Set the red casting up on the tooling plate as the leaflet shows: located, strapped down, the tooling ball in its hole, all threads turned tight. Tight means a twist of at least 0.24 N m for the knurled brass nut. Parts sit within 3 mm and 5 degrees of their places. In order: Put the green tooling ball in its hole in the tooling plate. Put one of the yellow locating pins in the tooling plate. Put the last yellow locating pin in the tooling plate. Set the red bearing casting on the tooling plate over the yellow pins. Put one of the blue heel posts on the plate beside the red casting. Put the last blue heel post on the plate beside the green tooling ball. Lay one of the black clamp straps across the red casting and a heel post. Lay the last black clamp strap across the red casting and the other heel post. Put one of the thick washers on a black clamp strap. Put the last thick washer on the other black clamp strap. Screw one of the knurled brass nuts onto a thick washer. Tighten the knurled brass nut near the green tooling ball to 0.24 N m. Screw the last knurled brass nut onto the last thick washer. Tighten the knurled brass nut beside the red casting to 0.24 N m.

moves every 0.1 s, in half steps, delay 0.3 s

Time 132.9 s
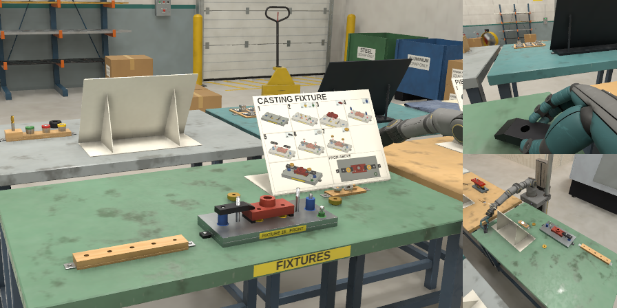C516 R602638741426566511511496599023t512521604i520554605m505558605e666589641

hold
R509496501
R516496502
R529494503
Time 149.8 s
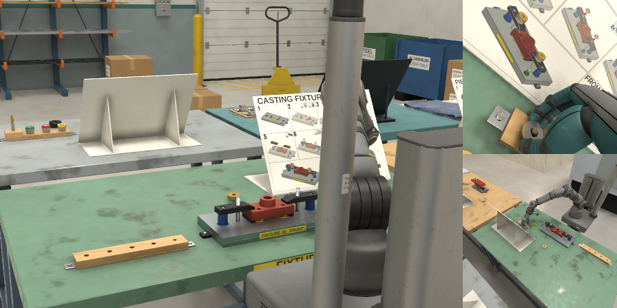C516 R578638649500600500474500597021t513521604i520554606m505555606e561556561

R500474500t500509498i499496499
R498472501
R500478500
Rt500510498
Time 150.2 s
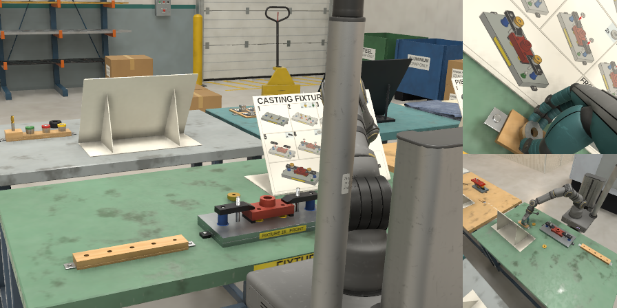C516 R578636649500600500474501597020t513521604i520553605m505555606e561555560

R500492500
Ri499495499m500494498
hold
hold
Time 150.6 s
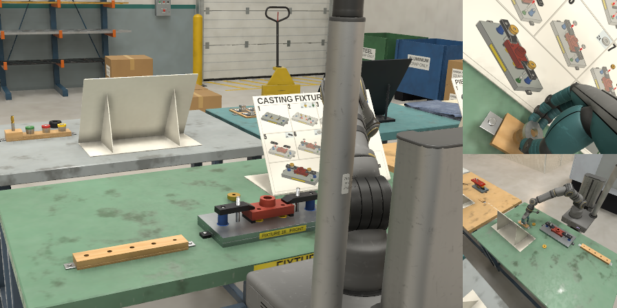C516 R578633649500600500474501597020t513521604i520553605m505555606e560554559

R491482489500496500500t500511498
R482466473500492500500i500495498
R461452445502486499500
R443450418500480500500t500512497
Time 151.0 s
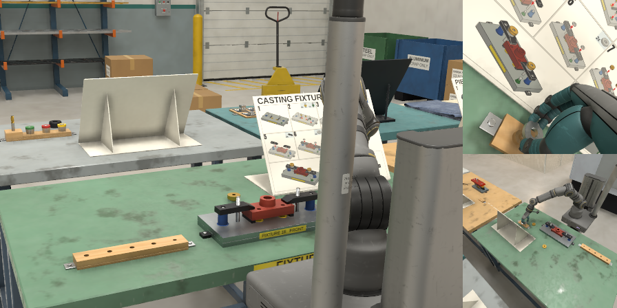C516 R578632649500600499474501597020t513521604i520553606m505554606e560554559

R427452399500474500500
R419456386500470500500
R418458383500468500500
R416462379498468501500
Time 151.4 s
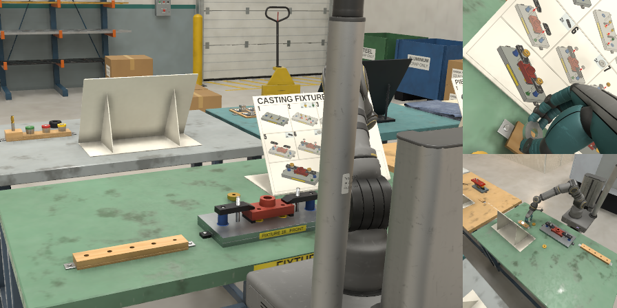C516 R572625640500600501467500594020t512521605i520553605m505554606e559547552

R416464379498468501500
R416468379498468501500
R420476384498468501500
R427490394497470499500
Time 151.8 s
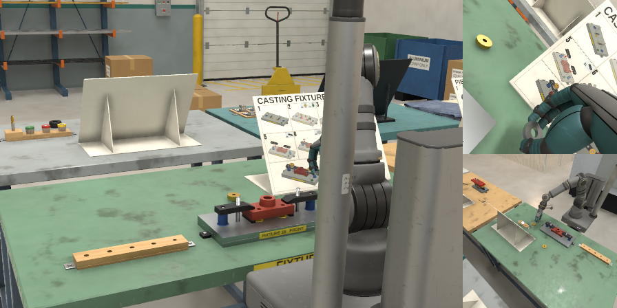C516 R559618621500600501451499587020t512521605i520553605m505555606e560537534

R448510424497478499500
R468528455
R486528482
hold
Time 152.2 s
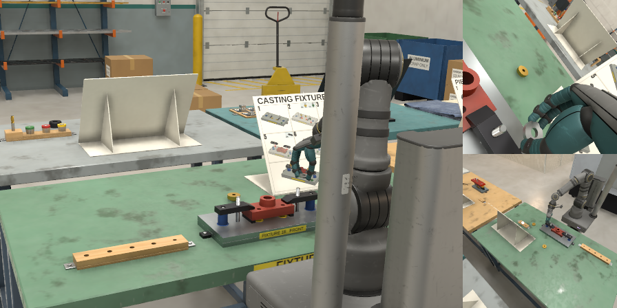C516 R546615603500600501437499578020t512521605i520553605m505555606e565533516

hold
hold
hold
R500502500
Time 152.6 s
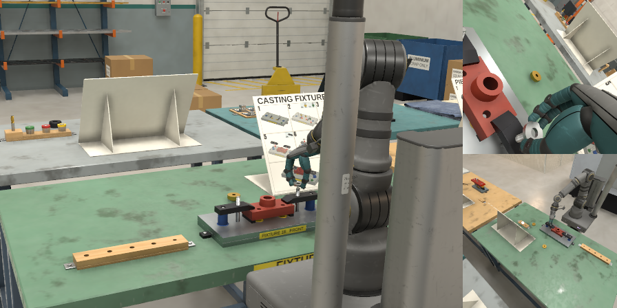C516 R543619599500600501434500575020t512521605i520553605m505555606e566532513

R500506500501500497500t502511497m500493497
R500508500
R498510501
R498510501
R501512502
hold
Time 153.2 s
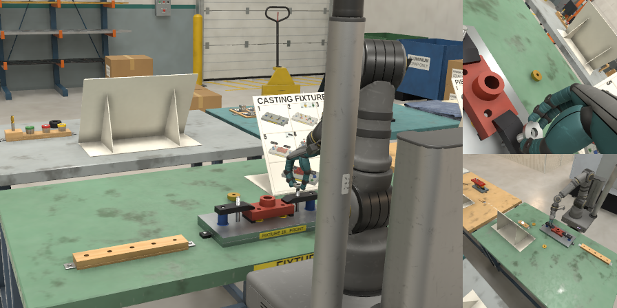C516 R543619599501600501434500575020t513521605i520553605m506554605e566532514

R501506502
hold
hold
hold
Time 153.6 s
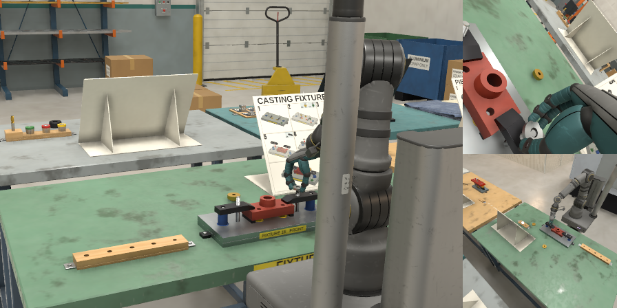C516 R543621599502600501434500575020t513521604i520553605m506554605e565533515

R501506502
R501510502
R501514502
R501512502
hold
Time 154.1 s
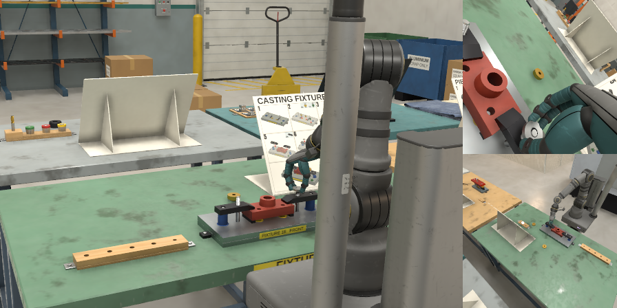C516 R543622599502600501434500575020t513521604i520553605m506554605e565533515

hold
hold
hold
Rt500506499i499498499m500497499
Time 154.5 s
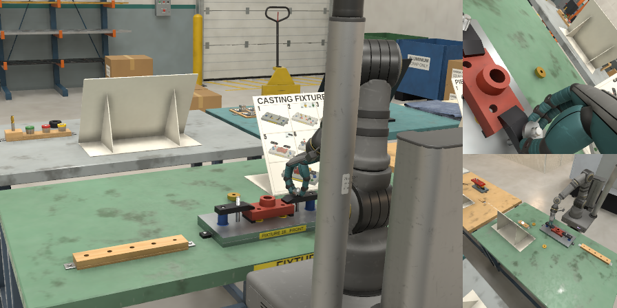C516 R543624599502600501434500575020t513521604i520553605m506554605e565533516

Rt500501500i500499500m500499500
Rt500499500i500501500m500501500
Rt500499500i500502500m500502500
Rt500498500i500502500m500502500
Rt500497500i500503500m500503500
Rt500492500i500510500m500509500
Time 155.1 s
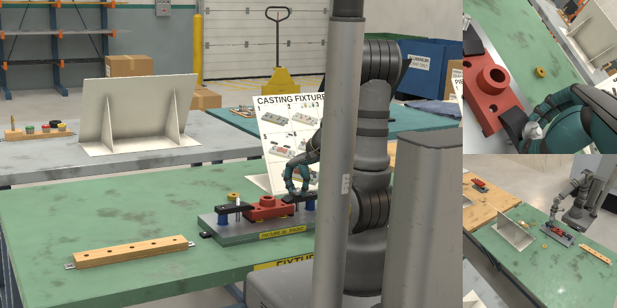C516 R543624599502600501434500575022t513520605i521553605m506555606e564533516

Rt500494500i500510500
Rt500497500
hold
hold
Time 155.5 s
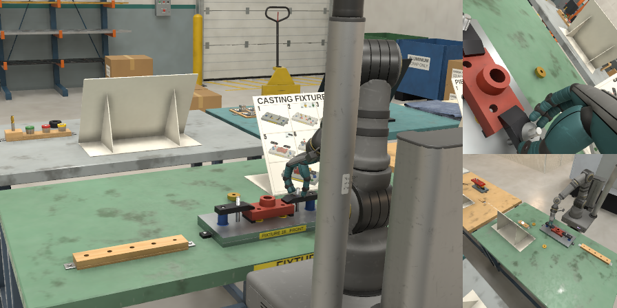C516 R543624599502600501434500575030t513516605i521558605m506559606e564533516

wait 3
R511488515502502499500t500499500i499501500m500501500
R523478534505506496500
R546478563507512491500
R564488590509518485500
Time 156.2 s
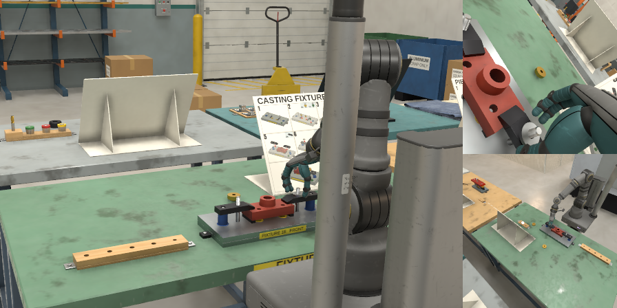C516 R543624599502600501434500575040t513513605i521565605m506565606e564533516

R579498610510522483500
R586506620512524482500
R589510623513526479500
R589514623513526479500e467536597
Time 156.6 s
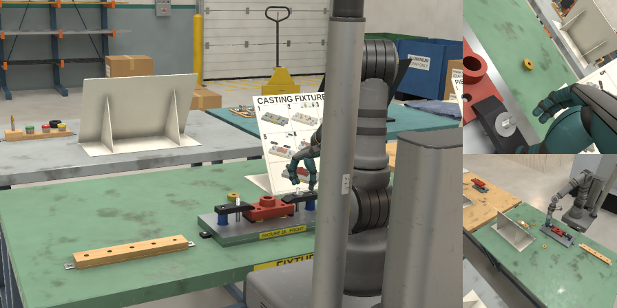C516 R549621607506600504438500579041t513512605i520566605m506566606e563533520

R589516623512526477500
R587518624510524478500
R585522618510524478500
R577528609509522481500
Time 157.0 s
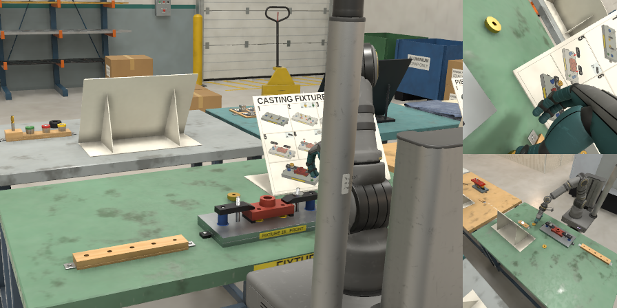C516 R564622627517598508450502587041t513512605i520566605m506566606e558537535

R559532583508516483500
R539534555506510489500
R521526528504506494500
hold
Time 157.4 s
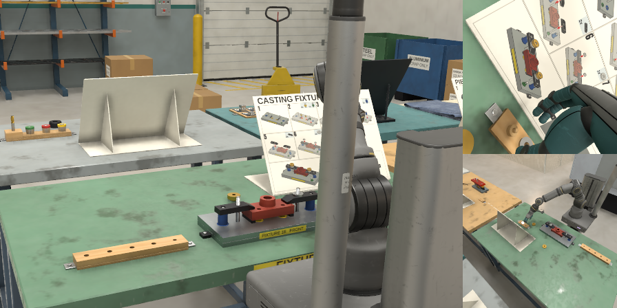C516 R578625646530595509462503593041t513512605i520566605m506566606e554547551

R502504506
hold
hold
R500500500
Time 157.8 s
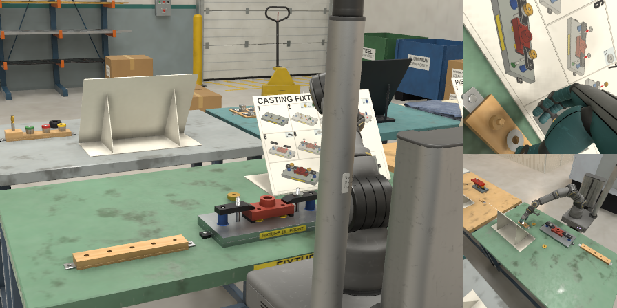C516 R583630653535593510467502594041t513512605i520566605m506566606e554553557

R502504499503508501500
R507514501506522504500
R512524502509534505500
R514532503509542507500
R515534505509536507500
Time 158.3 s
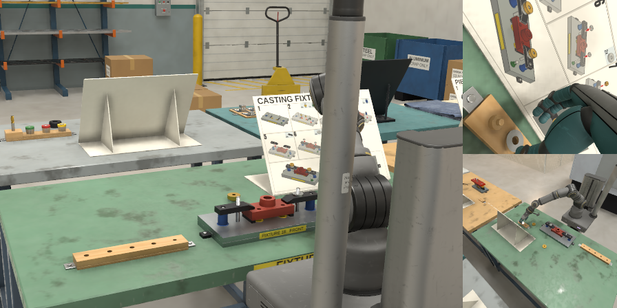C516 R583630653535593510468502595041t513512605i520566605m506566606e554553557

R514534503506524504500
R514528503
R509522501
R507514501
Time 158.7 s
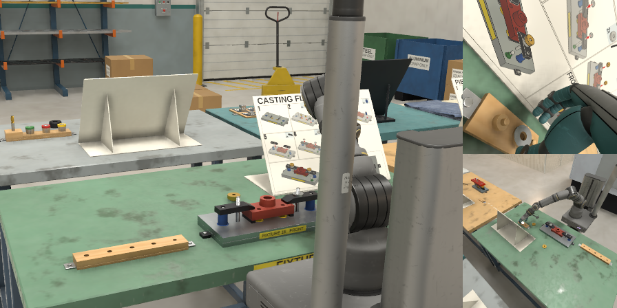C516 R585635654533594508488496599041t513512605i520566605m506566606e550556559

hold
hold
hold
Rt500503500i500498500m500496500
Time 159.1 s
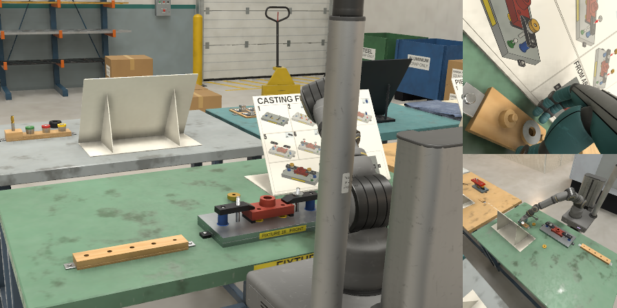C516 R587639654533594507493495600041t513512605i520566605m506566606e550558561

Rt500505500i500495500m500494500
Rt500506500
Rt500505500i500495500m500494500
Rt500505500i500496500m500494500
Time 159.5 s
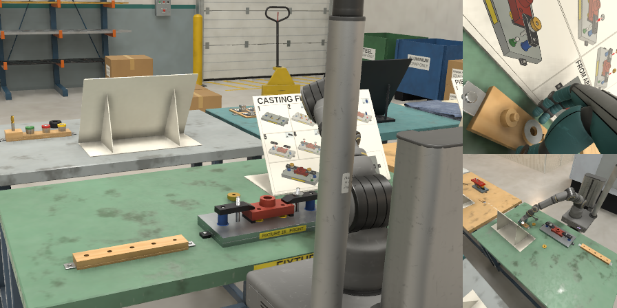C516 R587639654533594507492495600039t513513605i520565605m506564606e551558561

Rt500505499i500496500m500494499
Rt500500499i500496500m500494499
Ri501500500m500494500
hold
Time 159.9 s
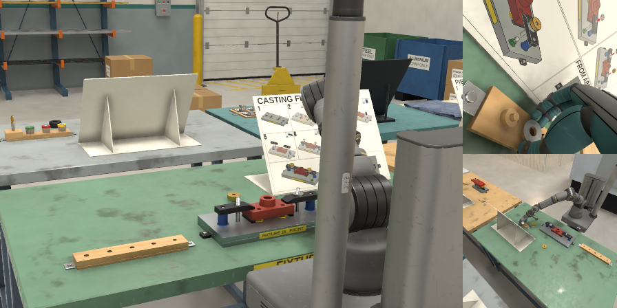C516 R587639654533594507492495600028t513518605i520560605m506557606e551558561

Rt500501500i500499500m499500500
R500500500t501506500i499497500m499499499
Rt501509499i499495499m499497498
hold
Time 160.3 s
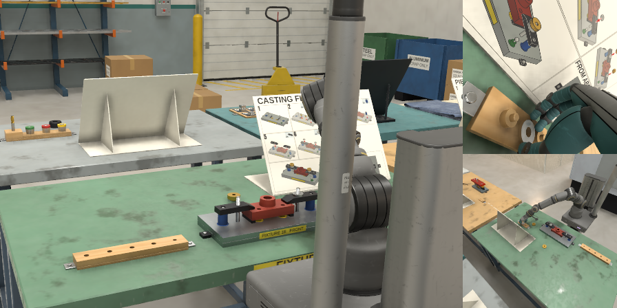C516 R587639654533594507492495600026t512517604i520559605m506552606e551558561

R500494500t501509498
R502488499t501511498i500494499m500496498
R502480499t501512498
R502474499
R498474501t501505499i499496499m500496499
R498474501t500496502i500500501m500501502
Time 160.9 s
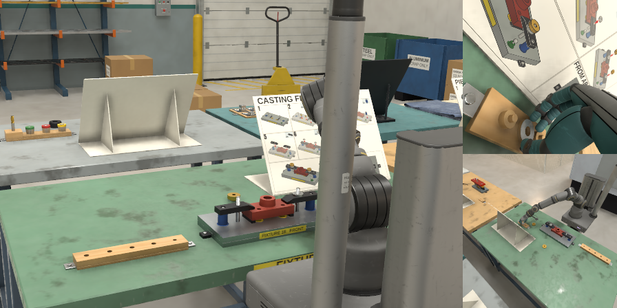C516 R587638654533594507492495600016t513524603i520555605m505550604e550558561

R500482500t499499502i500498501m500499502
Ri501498501m500498502
Rt500504500i500495500m500496500
Rt500505500i500495500m500495500
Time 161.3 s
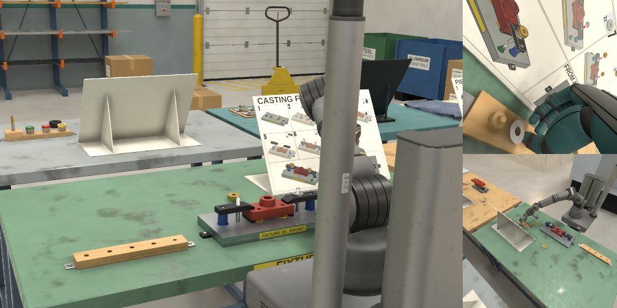C516 R587634654533594507492495600010t513527604i519552605m505548604e549556560

R500500500t500505500i500494500m500496500
hold
Rt500498501i501504501m500496498
Rt500484503i500520503m499491487
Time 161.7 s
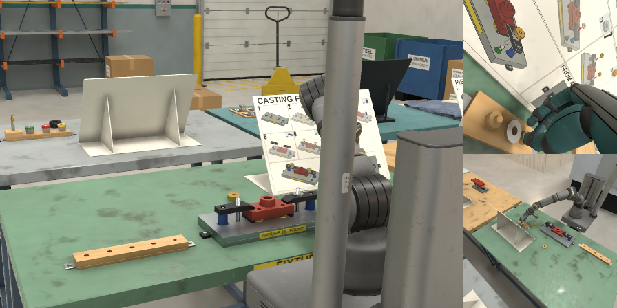C516 R587633654533594507492495600003t513530604i520548606m505544605e549556559

Rt500470502i498531502m499490471
Rt501468499i494534498m500496465
Rt501473497i495524496m501503473
Rt500482496i495515496m501504487
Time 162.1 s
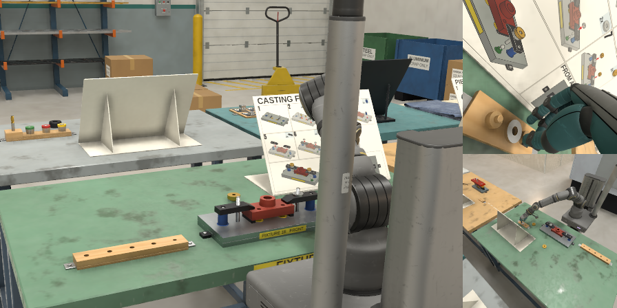C516 R587633654533594507492495600010t513524607i521557608m504535597e549556559

Ri497507497
Rm500501497
Rm500501498
Rt500504501i499499500
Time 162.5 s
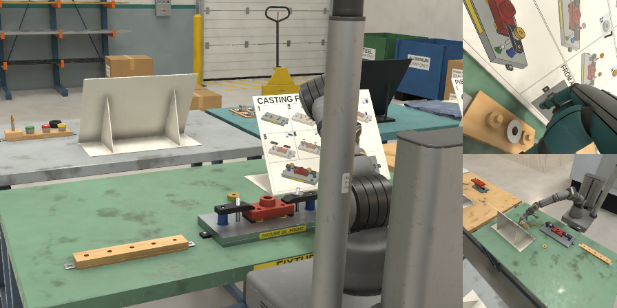C516 R587633654533594507492495600056t513492604i515587605m505535565e549556559

R500498500499498503500t500509500i499494499
R500498500499496503500t500512496i499489492
R502498499499492507500t500513489i500490490
R502498499498488510500t500512487i501490487
R503496501495484515500t500511490i501491492
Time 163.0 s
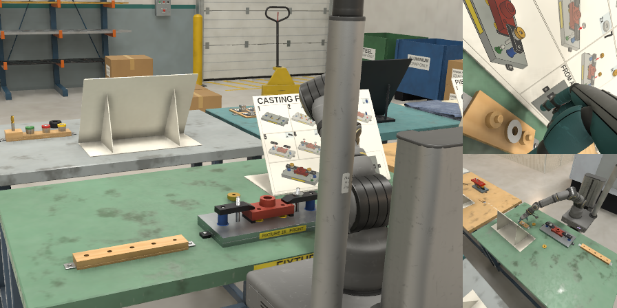C516 R587633654533594507492495600054t513494604i513583606m505536563e549556559

R501496502494480518500t500509496i500493497
R501496502494478518500t500501500i499500500m500500499
R502498499494478518500t500503499i500497499m500501500
R502500499493478518500t500501499m500500499
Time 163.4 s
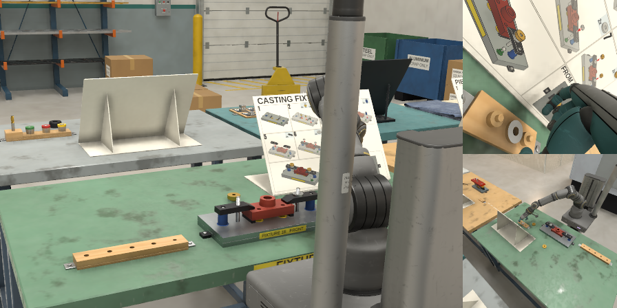C516 R587633654528596508487496599030t513510592i513568593m505536563e554555559

R502504499493476518500t500504498i501494498m500500499
R503506501491478519500t500501500i500498500m500500501
R503508501493478518500i500499500m500500501
R503506501492482517500t500498501i500501501
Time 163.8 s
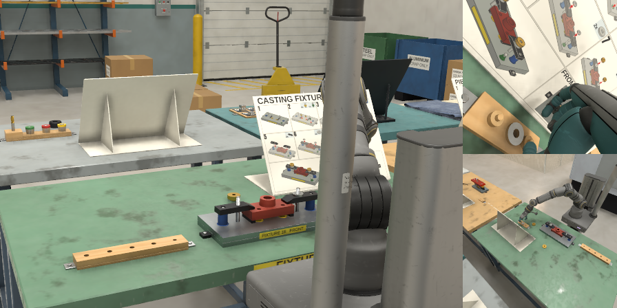C516 R587633654517598507475497597023t513515591i513564591m505537562e561555560

R502508499493484514500t500499500i500499500
R500506500494486511500t500500499i500501500
R500506500495488509500t501502499
R501506502496492506500i500501500
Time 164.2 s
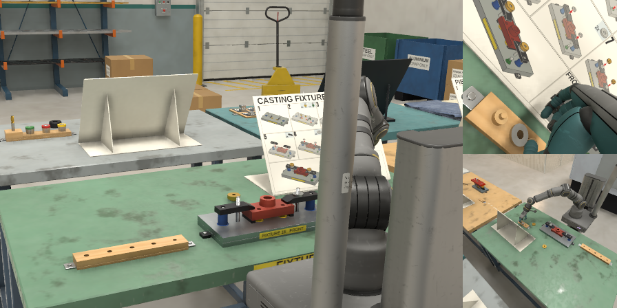C516 R587634654507600504464499593021t513515591i514562591m505537563e567558562

R501504502497494503500t500501500
hold
hold
hold
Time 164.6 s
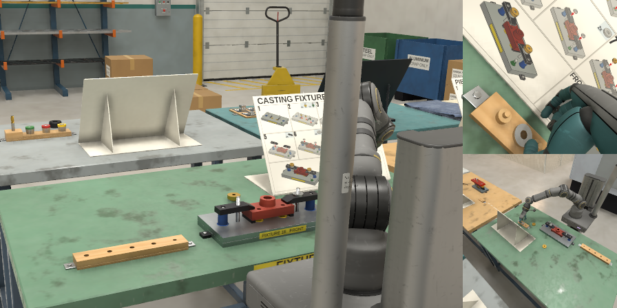C516 R587635654501600501457500590021t514516590i514562591m505537563e570561564

R500514500
R500526500
R500536500
R500534500
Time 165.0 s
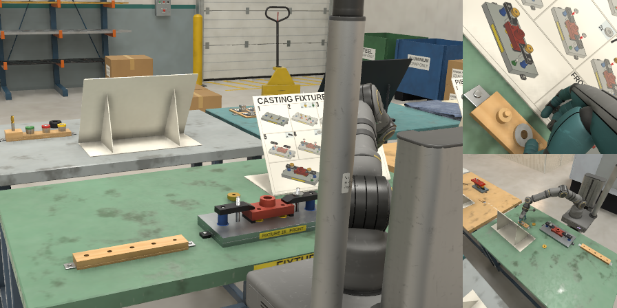C516 R587636654500600500456500590020t513517590i514562591m505537563e571562565

R500528500
R500522500
R500514500
hold
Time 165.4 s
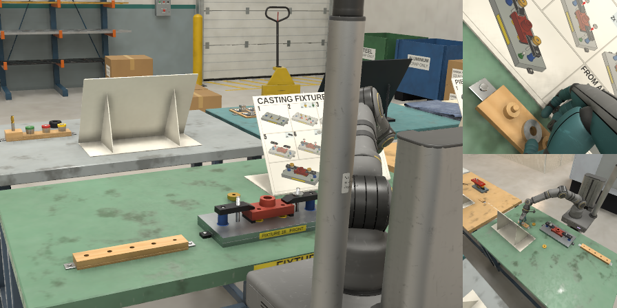C516 R587641654500600500456500590020t513517590i514562591m505537563e571563566

hold
Rt500502501i500498501
Rt501505500i501496501
hold
Ri500495501
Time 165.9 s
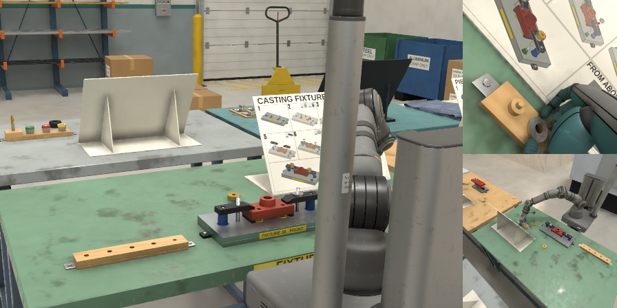C516 R587643654500600500456500590020t513517590i514562591m505537563e572564566

Ri500495500
Ri500498500
Rt499499500m500500499
Rt500501499i501498499m500500497
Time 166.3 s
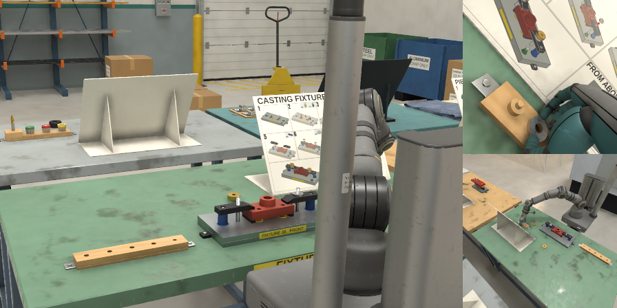C516 R587643654500600500456500590014t514521590i514558591m505537563e572564566

hold
R500496500t500504499i500496499m500500497
R500488500m500500497
R500480500
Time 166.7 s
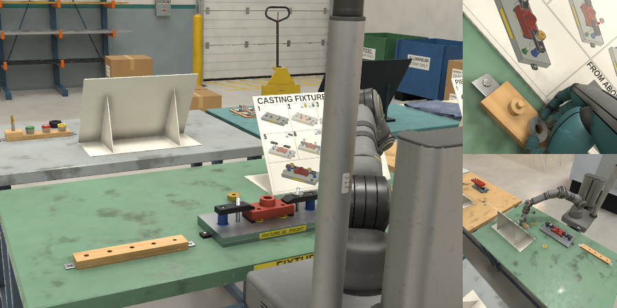C516 R587643654500600500456500590014t514521590i515557591m505537561e572564566

R500474500m500500497
R500472500t501504499
R500474500i501496500m500500498
R500480500
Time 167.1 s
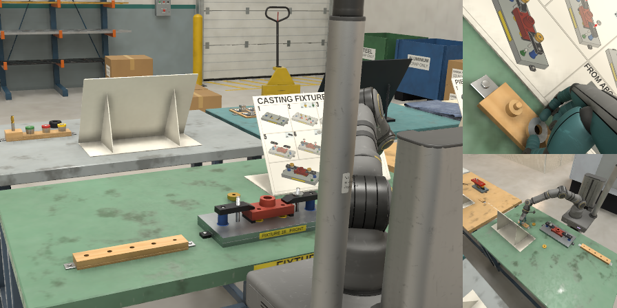C516 R587641654500600500456500590012t514521590i514556591m505537557e572564566

hold
hold
hold
hold
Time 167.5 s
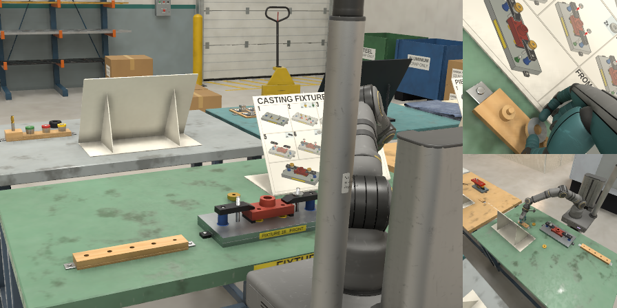C516 R587637654500600500456500590012t514522591i515556592m505537555e571562565

R489484489499496503500t500505498i500495498m500501499
R473470477499492503500
R447458453497486503500
R424458434497480503500
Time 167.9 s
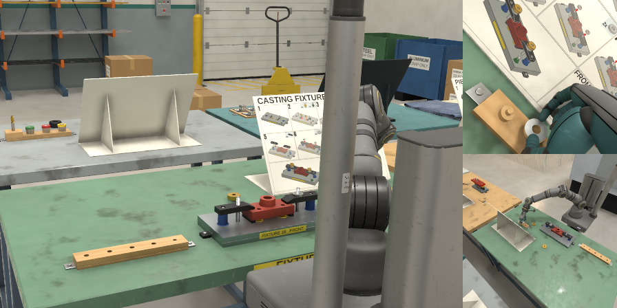C516 R587637654500600500456500590012t514522591i515556592m505537555e571562565

R406462416496474506500
R396468407496472506500e466434434
R391470403494470507500
R391472401494470507500
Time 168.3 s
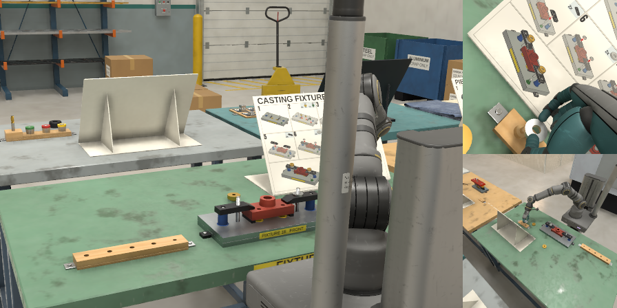C516 R578631646499600499449500586012t514522591i514556592m505538554e569555560

R391474403494468507500
R391474403494468507500
R389476402493468505500
R389474402493470505500
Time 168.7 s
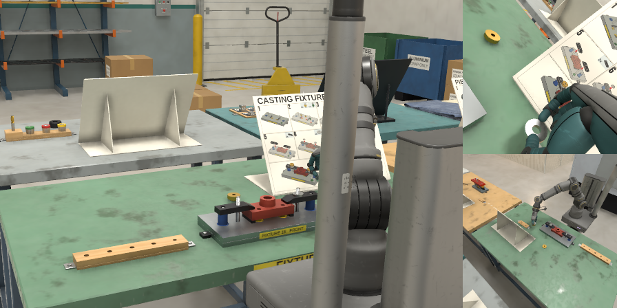C516 R561626631495600497436499576012t514522591i514556592m505538554e564545549

R391474401493470505500
R391474403492470506500
R391476403492468506500
R390476403491468504500
